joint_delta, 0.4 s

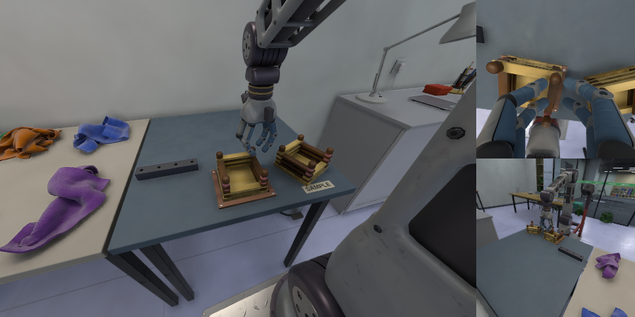R joints 4 -3 122 0 61 79, 686 -27 101, 0 0 -100, 11 -99 0, 24, tips 18 -19 146, 18 20 147, -18 19 147, -18 -20 147. Torso joints 192. Base. Head -20 39. Camera 330 161 376, 73 -27 -63, -34 -94 0

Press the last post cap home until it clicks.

R500498494500509500485t500508500i500492500m500491500r500508500
